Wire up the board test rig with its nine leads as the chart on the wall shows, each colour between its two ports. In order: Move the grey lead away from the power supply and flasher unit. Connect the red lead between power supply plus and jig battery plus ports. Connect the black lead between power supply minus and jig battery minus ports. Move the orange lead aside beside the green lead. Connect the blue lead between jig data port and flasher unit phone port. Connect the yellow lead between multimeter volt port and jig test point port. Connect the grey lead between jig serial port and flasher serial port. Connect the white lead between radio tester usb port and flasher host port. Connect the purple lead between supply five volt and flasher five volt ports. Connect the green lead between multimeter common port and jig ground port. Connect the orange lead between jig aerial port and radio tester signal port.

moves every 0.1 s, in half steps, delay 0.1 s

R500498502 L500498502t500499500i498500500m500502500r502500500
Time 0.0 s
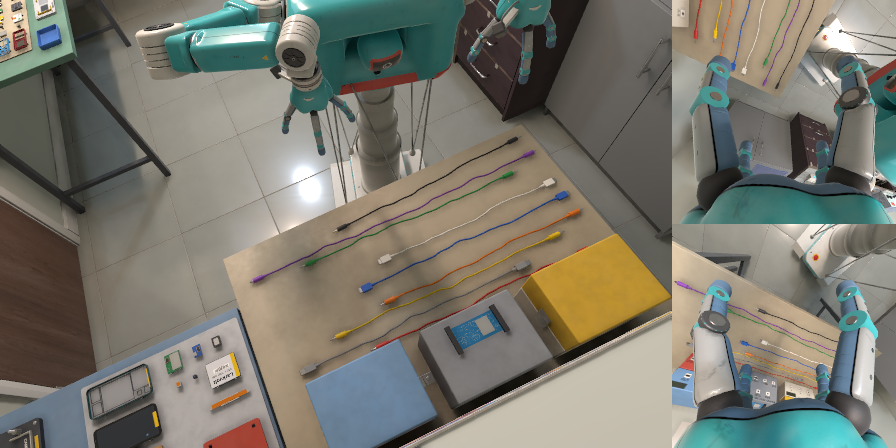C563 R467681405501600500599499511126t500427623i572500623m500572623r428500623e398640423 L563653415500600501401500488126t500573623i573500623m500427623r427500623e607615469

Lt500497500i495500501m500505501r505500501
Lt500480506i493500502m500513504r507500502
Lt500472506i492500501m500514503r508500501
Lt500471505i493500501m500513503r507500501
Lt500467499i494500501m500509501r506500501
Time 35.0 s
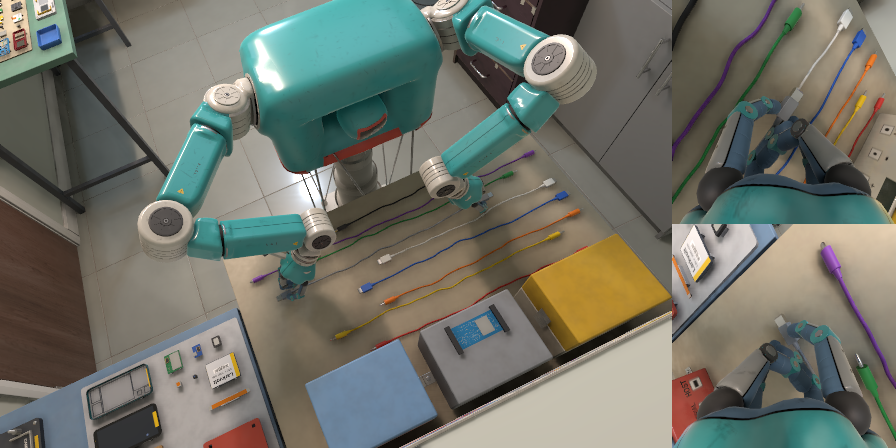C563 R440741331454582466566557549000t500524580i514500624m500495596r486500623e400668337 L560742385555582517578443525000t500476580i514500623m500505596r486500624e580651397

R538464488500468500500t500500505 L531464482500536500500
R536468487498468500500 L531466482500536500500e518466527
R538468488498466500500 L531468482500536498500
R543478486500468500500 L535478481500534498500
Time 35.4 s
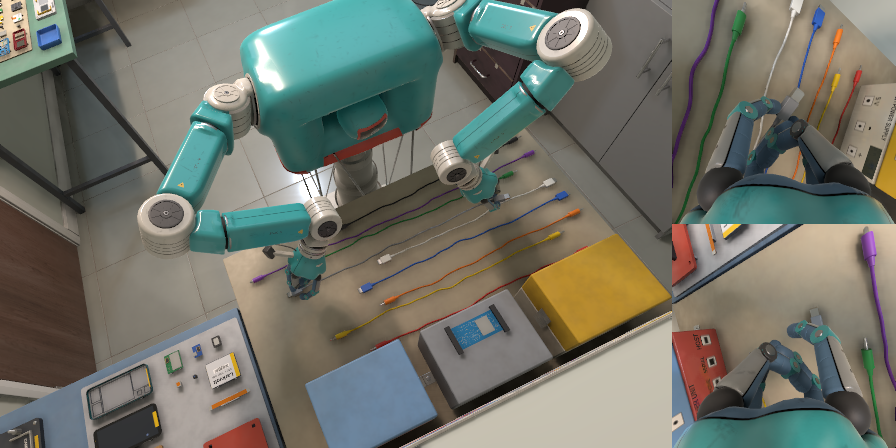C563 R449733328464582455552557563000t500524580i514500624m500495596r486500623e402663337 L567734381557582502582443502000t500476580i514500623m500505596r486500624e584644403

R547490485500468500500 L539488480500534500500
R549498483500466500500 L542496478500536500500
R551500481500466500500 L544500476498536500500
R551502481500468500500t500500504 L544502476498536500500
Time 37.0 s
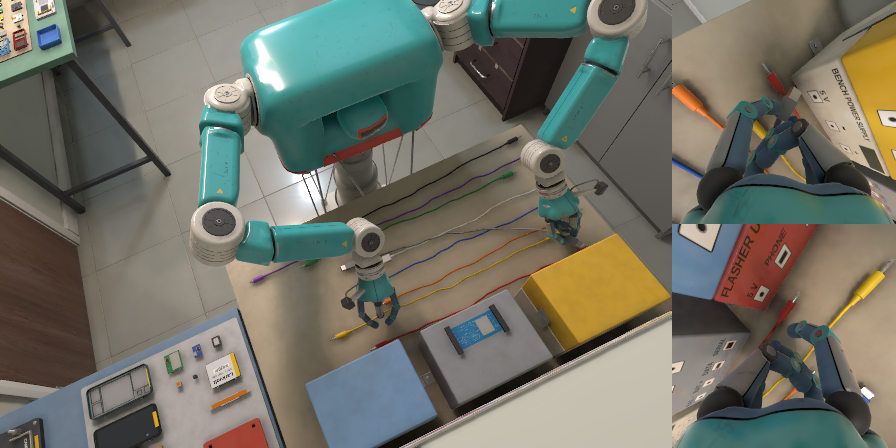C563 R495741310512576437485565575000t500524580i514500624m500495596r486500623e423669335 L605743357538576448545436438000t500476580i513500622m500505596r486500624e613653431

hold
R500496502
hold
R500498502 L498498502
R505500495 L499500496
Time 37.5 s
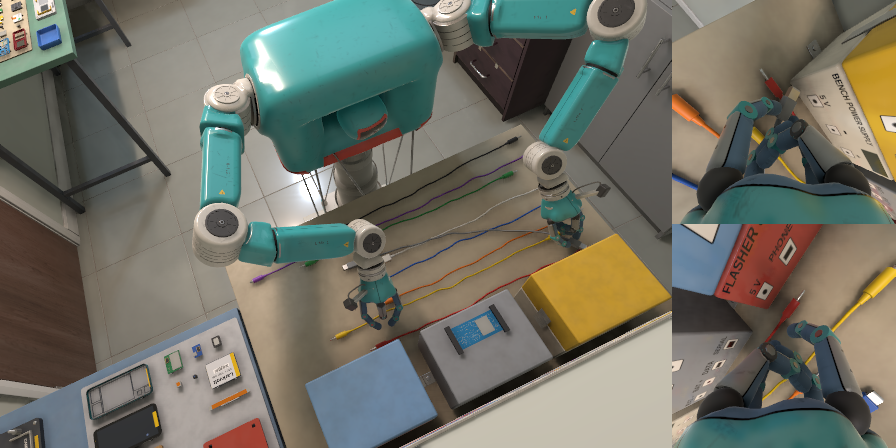C563 R496742310513576436485565574000t500524580i514500624m500495596r486500623e424671335 L606743357538576447544435438000t500476580i513500622m500505596r486500624e613654431

R510502487 L500502486
R515504482 L501504478
R517506478t500500504 L502506474
R518506476 L502506472
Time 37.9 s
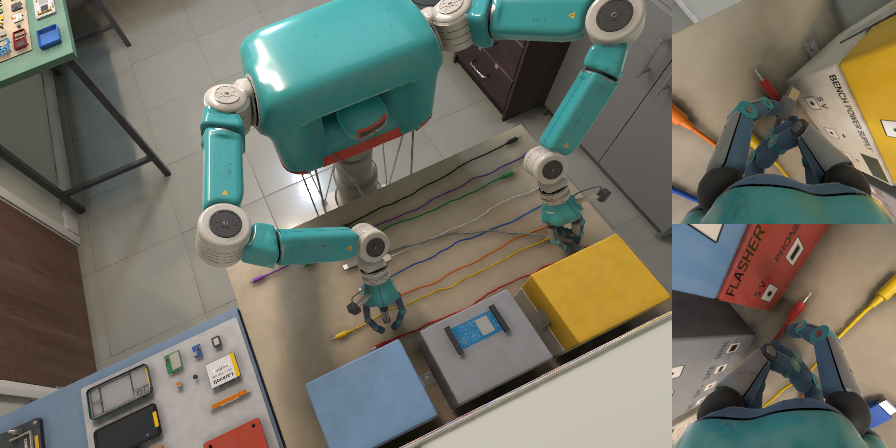C563 R498743307513576436485565574000t500524580i514500624m500495596r486500623e426672335 L606745354538576447544435438000t500476580i513500622m500505596r486500624e613655429

R518506476t500500505 L502506474
R515512480 L501514480
R510520485 L500520486i500500501r502500498
R505518493500498502500 L501516490
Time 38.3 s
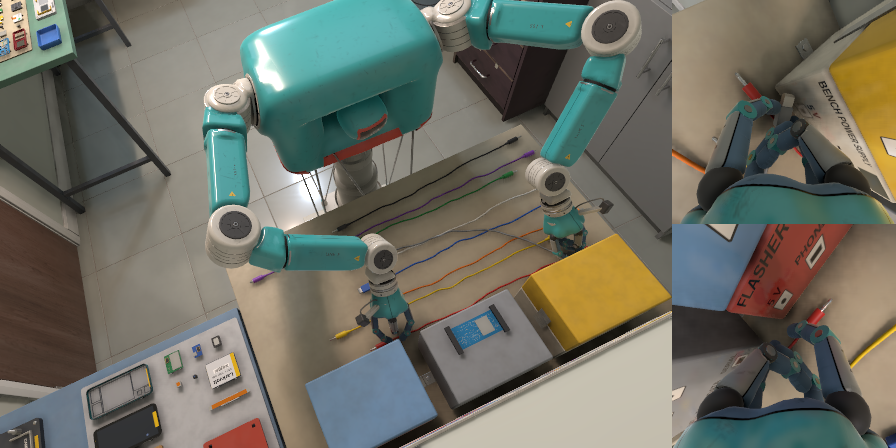C563 R501745302513576436485565574000t500524580i514500624m500495596r486500623e429674336 L607747349538576447544435438000t500476580i514500622m500505596r485500625e611658424

R502512498 L501512496i499500501r500500497
R500508500500500500500 L500508500i497500500r500500497
R500504500 L500504502i496500500
R498502502 Lm500507489r501500500
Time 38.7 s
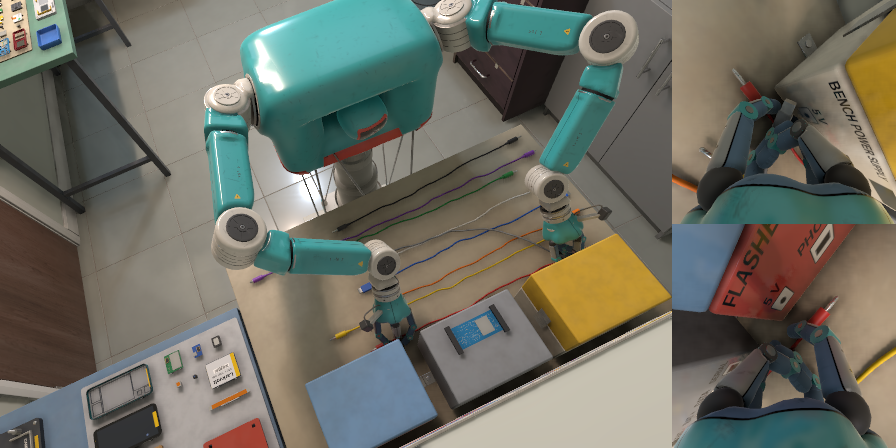C563 R503749300513576436484565574000t500524580i513500623m500495596r486500623e431677336 L607751347538575447544434439000t500476580i513500624m500505596r486500622e610660422

Rt500500504i501500500 Li498500499r502500501
Li501500498r503500501
R498500500t500500505i503500501 Li505500499r501500501
Ri504500501 Li507500500r500500501
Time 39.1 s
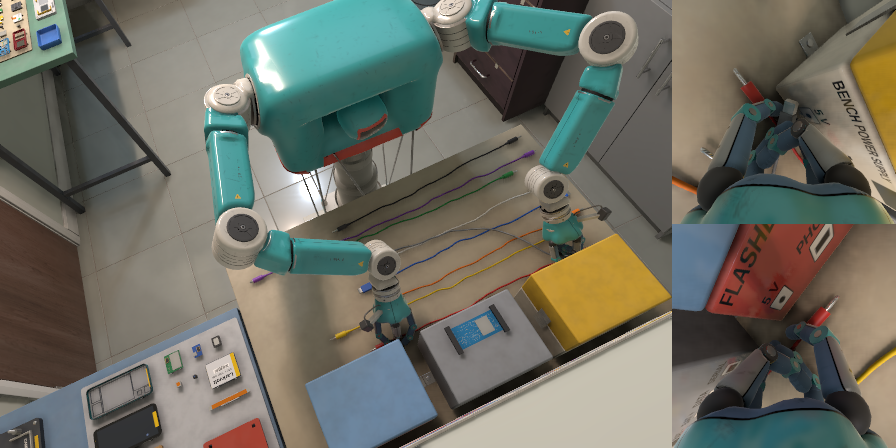C563 R503749300513576436484565574000t500524580i512500623m500495596r486500623e431677336 L607751347538576447544434438000t500476580i510500623m500505596r487500622e610661422

Ri506500502 Li509500501
Ri507500502 Li511500503
R498498502i508500503 L500498502i510500504
R495496503 L499496504i505500503
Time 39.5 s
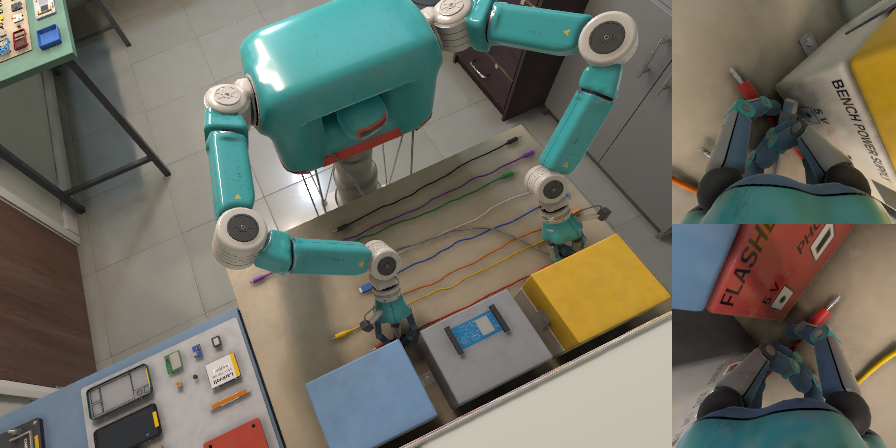C563 R503749300513576436484565574000t500524580i513500623m500495596r486500623e431677336 L607751347538576447544434438000t500476580i514500621m500505596r487500623e610661422

R493496509i507500504 L499496510i498500502
R489496517e494492499 L495496517i493500500
R488498525i504500503e494492499 L490498525i493500500
R486498528i502500501e490494499 L488498528i492500499
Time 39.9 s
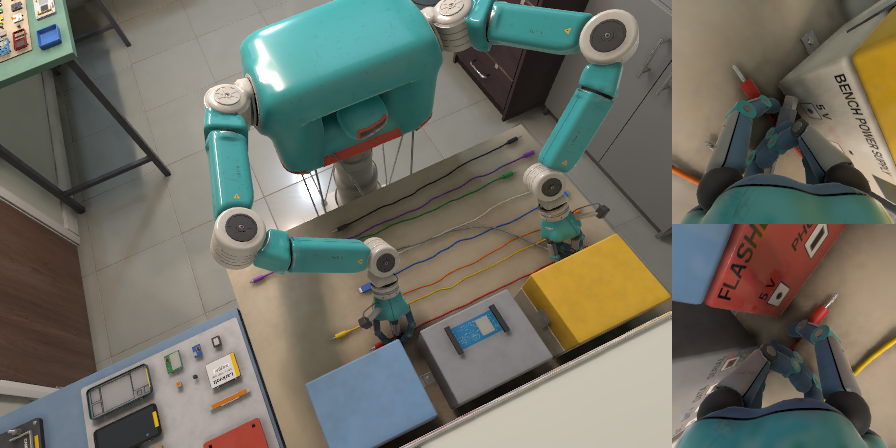C563 R502749302513576436484565574000t500524580i515500625m500495596r486500623e430676336 L606751348538576447544434438000t500476580i514500624m500505596r487500623e611660423

R485498532i499500499 L487498530i495500499
R487498530i497500497 L488498528i500500499
R490498525 L490496523i506500500
R494498515i496500496 L494496513
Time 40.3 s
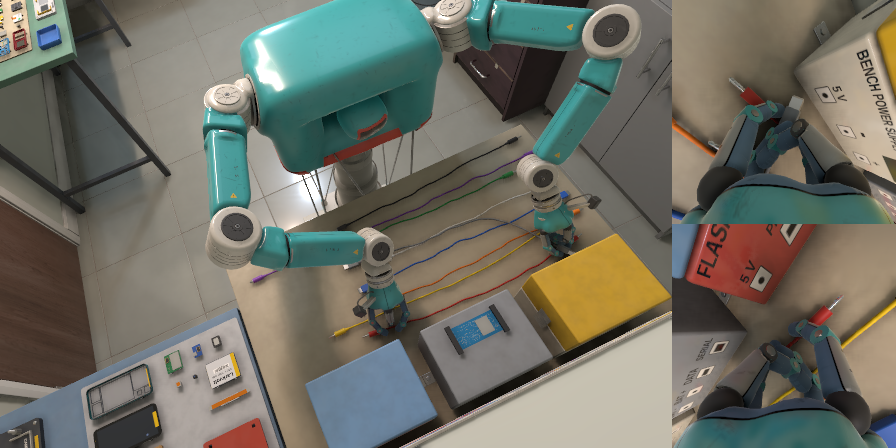C563 R499749309513576436484565574000t500524580i515500624m500495596r486500623e429675336 L603751355538576447544435438000t500476580i508500623m500505596r487500623e612660426

R497490508i499500499 L497490508i508500501
R497476504i500500501 L499478506i509500502
R499474504i502500502 L499474504i504500501
R499486504 Li499500500
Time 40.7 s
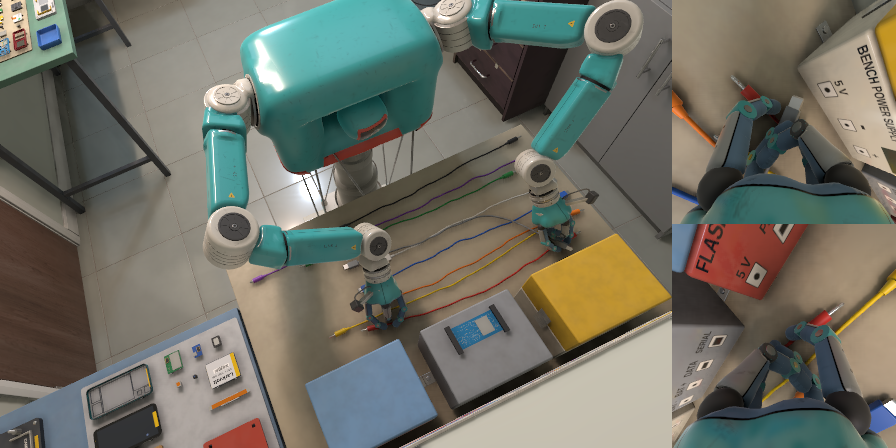C563 R498747311513576436484565574000t500524580i512500622m500495596r486500623e428674335 L603749357538576447544435438000t500476580i515500623m500505596r487500623e613659428

R500494502 Li496500500
hold
Li495500499
Li494500498
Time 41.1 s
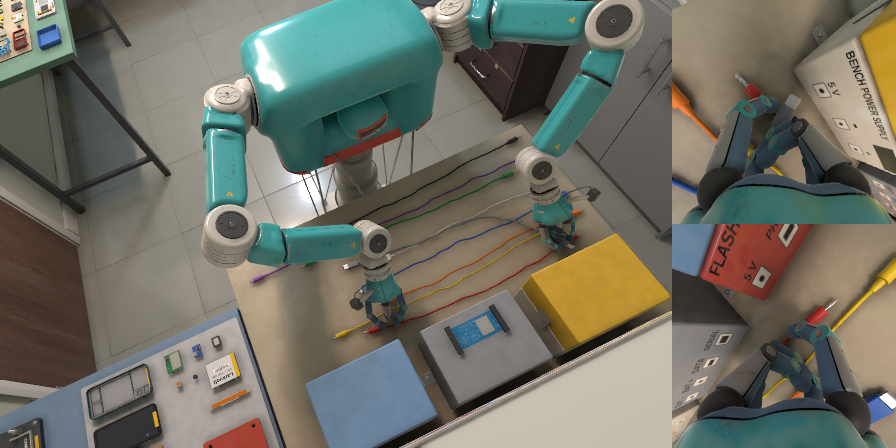C563 R498746311513576436484565574000t500524580i513500623m500495596r486500623e427673335 L603747357538576447544435438000t500476580i515500624m500505596r487500623e613658428

Li494500497r500500499
R497490508502500500500 L497490510502502502500i496500498
R489476523506500501500 L490478525505502505500i499500499
R482462538510504501500 L484462538507496505500i503500501
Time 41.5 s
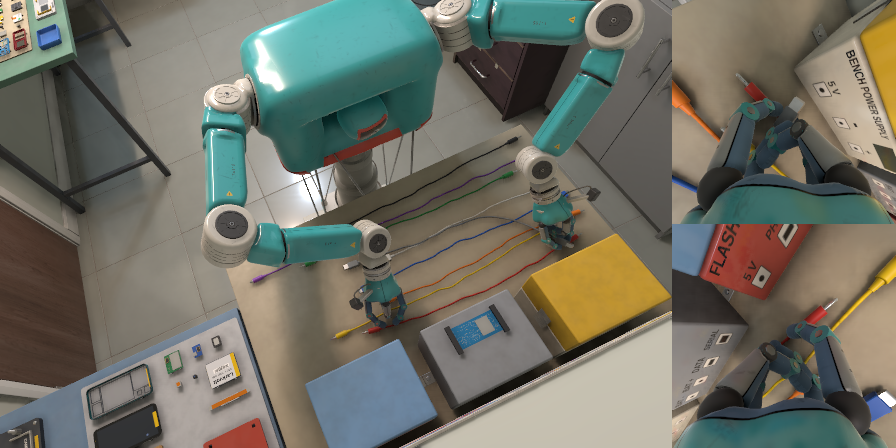C563 R498745311513576437484564575000t500524580i513500623m500495596r486500623e427672335 L602747357537576447544435438000t500476580i510500622m500505596r486500623e613657429

R481452548512510502500 L479450547511490508500i504500501r501500500
R486454540510518501500 L482452540511484508500i503500501
R495468519506526501500 L489466519505476505500e487472494
R504478503502532500500 L496478499502468500500
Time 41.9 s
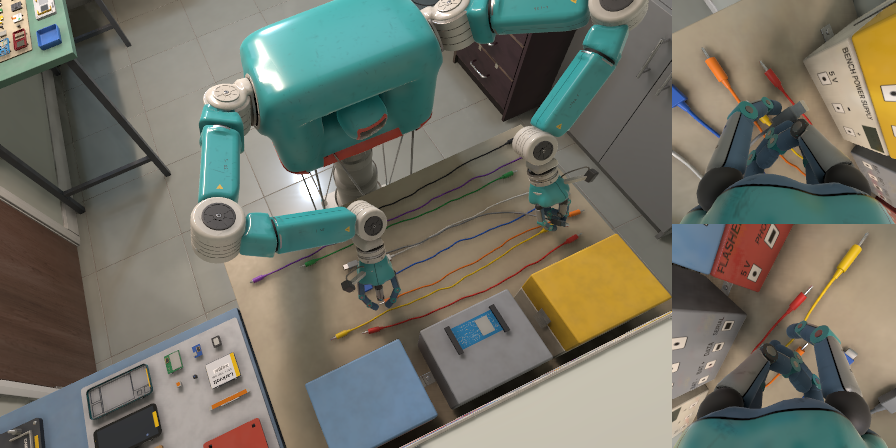C563 R494737320508581442489558580000t500524580i513500623m500495596r486500623e425666336 L598738366536581455552442437000t500476580i513500623m500505596r487500623e613649435

R505484495502534500500 L499482494500466500500
R505484495500532500500 L497480493500468500500
R507484497500532500500 L497480493500468500500
R506488499500534500500 L499486496500468500500
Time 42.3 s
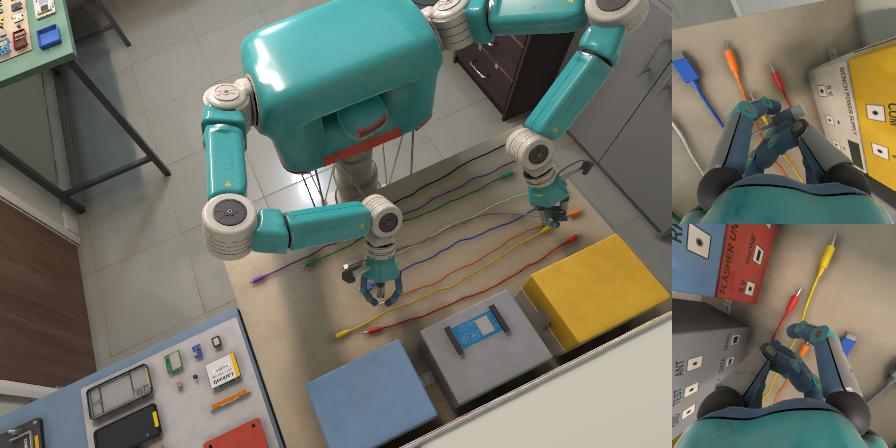C563 R495733320493582443510557581000t500524580i513500623m500495596r486500623e431665337 L598734365546582466566443451000t500476580i513500623m500505596r487500623e610646429

R504492499500534500500 L497492495500468500500
R504496499500532500500e535500509 L496496497500468500500
R504500501500532500500 L496500497500468500500e480506469
R504502503500534500500 L496502497500468500500
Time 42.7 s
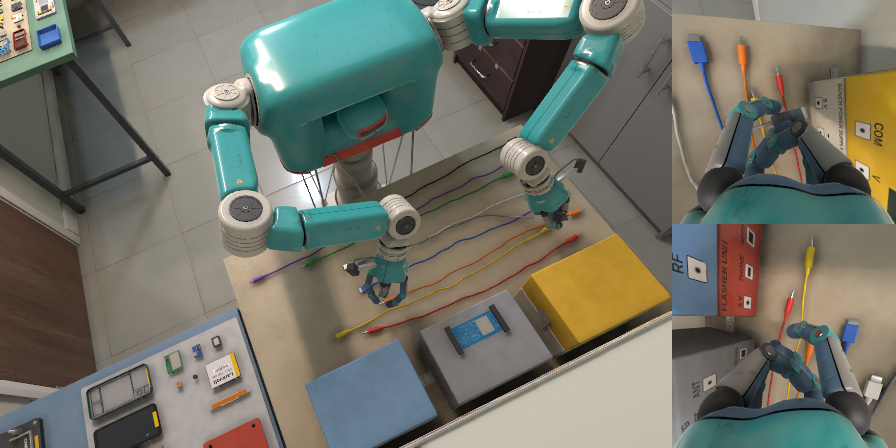C563 R496732319479582447530557576000t500524580i513500623m500495596r486500623e439666338 L598732364553582478576443469000t500476580i513500623m500505596r487500623e606647423

R502502500500534500500 L496502497500468500500
R502506500500532502500 L496504499500468500500
R504504501500532500500 L496502497500468500500
R504502501500532500500 L496502497500468500500
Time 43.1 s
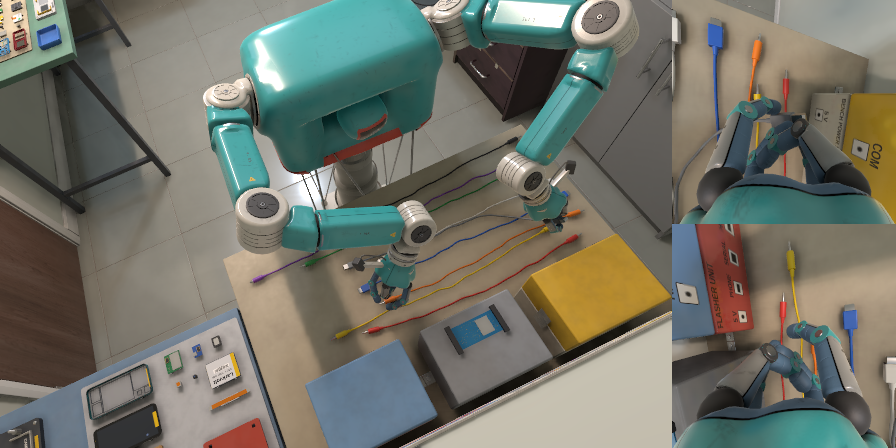C563 R496733319466582454548557566000t500524580i513500623m500495596r486500623e445668340 L597734364557582492581443489000t500476580i513500623m500505596r487500623e602649417

R502502500500532500500 L496502497500468500500
R502504498498532500500 L498504498500468500500
R505510495498534500500 L501510492500468500500
R508520489500530500500 L502520486500472500500e480520473
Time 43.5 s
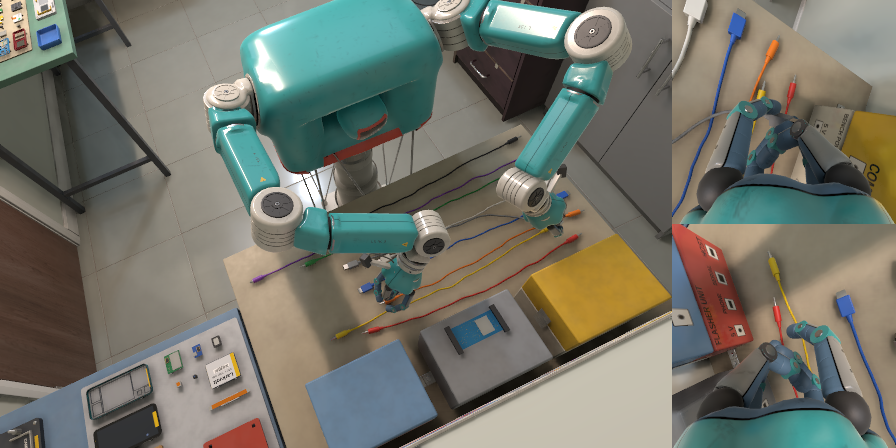C563 R497734319456582464564557552000t500524580i513500623m500495596r486500623e451672342 L597735363557582506582443509000t500476580i513500623m500505596r487500623e599652412

R511530481500526500500 L505532479500476500500
R511532477500520502500 L506536475500480500500
R511528481500514502500 L507530481500486500500
R506516489500508500500 L504516488498492500500
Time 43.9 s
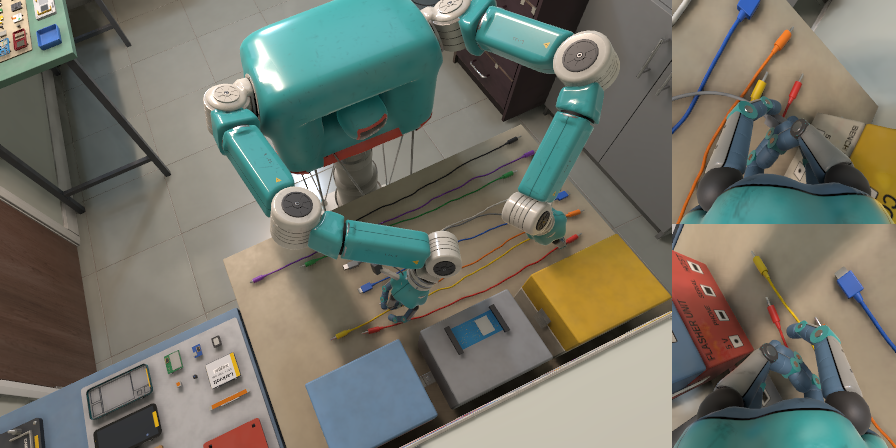C563 R499740315449582474573557538000t500524580i513500623m500495596r486500623e458679347 L598742359554582518578443524000t500476580i513500623m500505596r487500623e594659405

L501504496498496500500
hold
L500498502
hold
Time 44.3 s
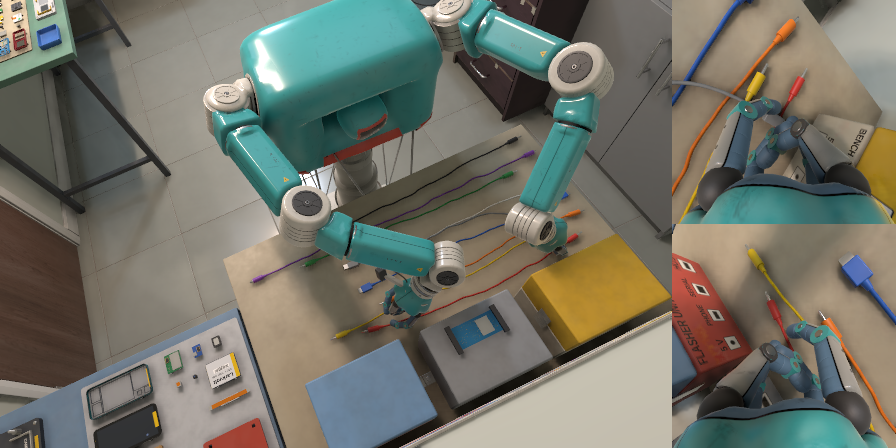C563 R500743314448582476574557535000t500524580i513500623m500495596r486500623e461682348 L599744357554582519577443528000t500476580i513500623m500505596r487500623e593661403

L499494504500504500500
L497488508500512500500
L494480511500520500500
R500498502 L494474515500528500500
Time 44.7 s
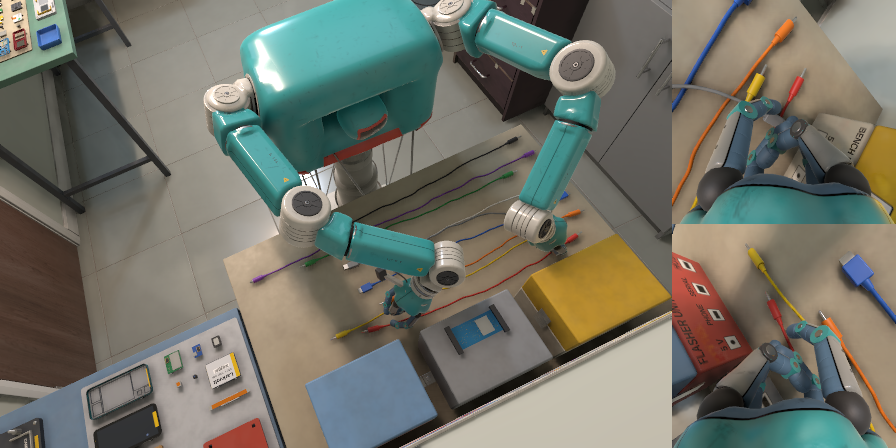C563 R500743314448582476574557536000t500524580i513500623m500495596r486500623e461682348 L599743358554582517578443524000t500476580i513500623m500505596r487500623e594660404

L492470515500532500500
L491470517500532500500
L493470517500532498500
L493468517500534498500
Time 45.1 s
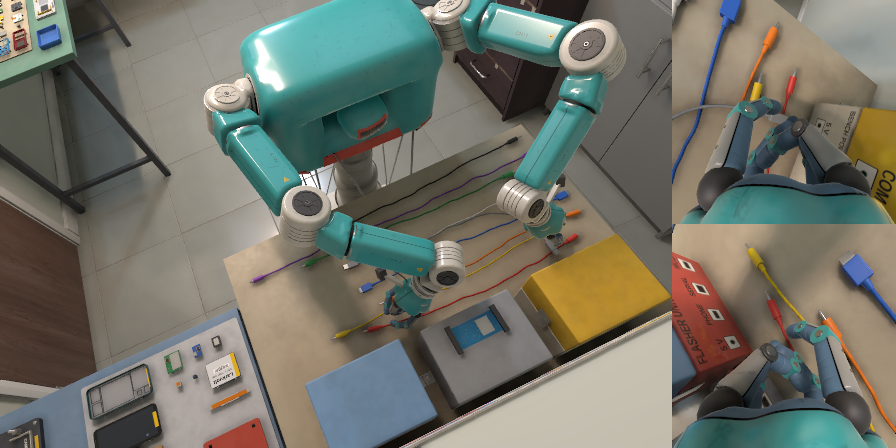C563 R500743314448582476574557536000t500524580i513500623m500495596r486500623e461682348 L597738361557582504582443506000t500476580i513500623m500505596r487500623e598654410

R500496502 L493472517500534500500e514468530
L496480514500534500500
L497488510500534500500
L497496508500534500500
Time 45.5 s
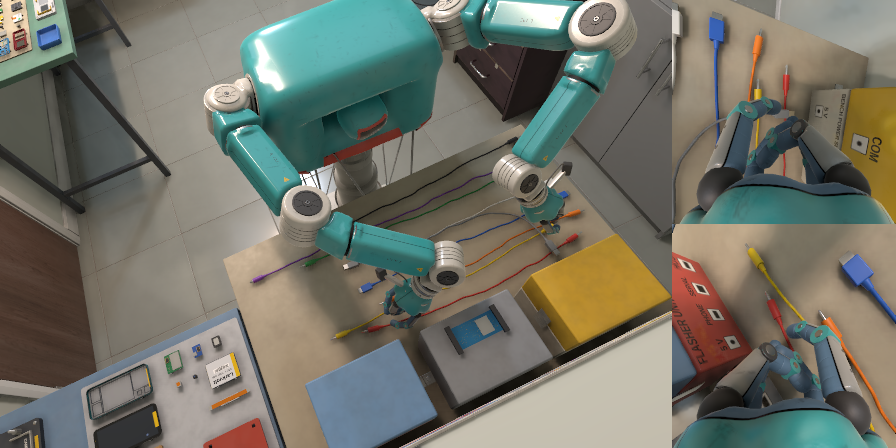C563 R500743314448582476574557536000t500524580i513500623m500495596r486500623e461682348 L596733363556582489580443484000t500476580i513500623m500505596r487500623e601647416

L497500506500532500500
L497502504500532500500
L499502504500534500500
L499502504500534500500
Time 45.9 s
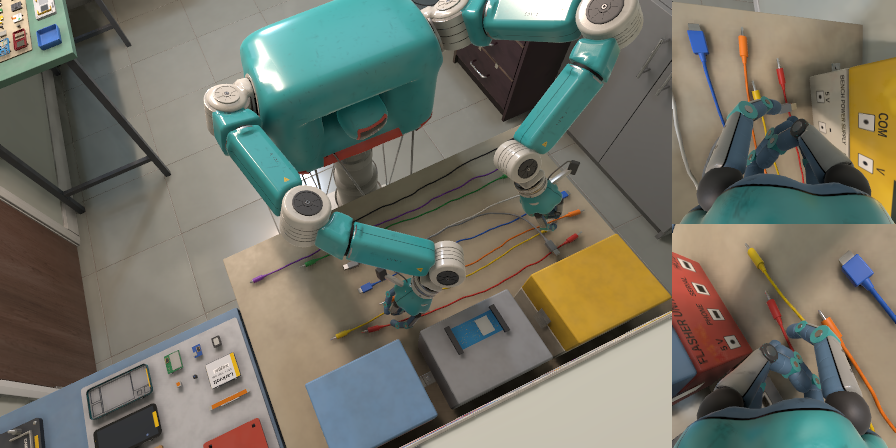C563 R500743314448582476574557536000t500524580i513500623m500495596r486500623e461682348 L595733364552582477575443466000t500476580i513500623m500505596r487500623e605646422

L499502504500532500500
L499502504500532500500
L499502504498534500500
L499502504498534500500
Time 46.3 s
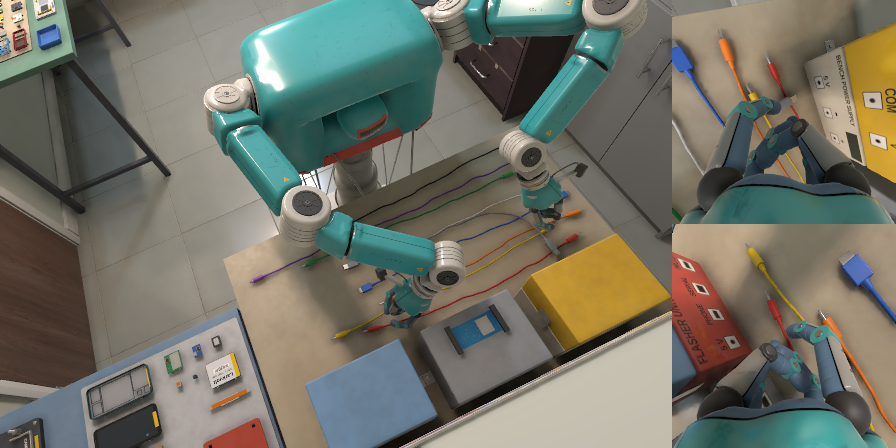C563 R500743314448582476574557536000t500524580i513500623m500495596r486500623e461682348 L595734364544582463562443446000t500476580i513500623m500505596r487500623e609647428

L499504506500534500500
L497512506500534500500e513502524
L497522506500532500500
L497530508500526500500
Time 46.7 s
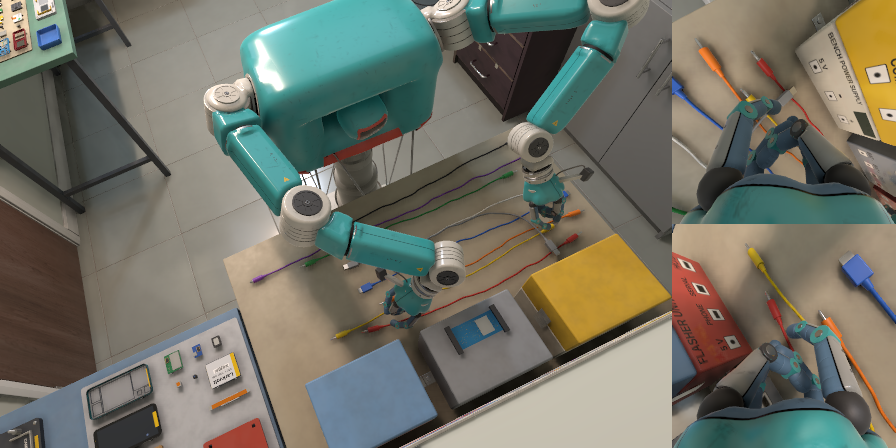C563 R500743314448582476574557536000t500524580i513500623m500495596r486500623e461682348 L594736365532582452546442432000t500476580i513500623m500505596r487500623e612647434

L497534510500520502500
L497528508500514502500
L497516506500510500500
hold
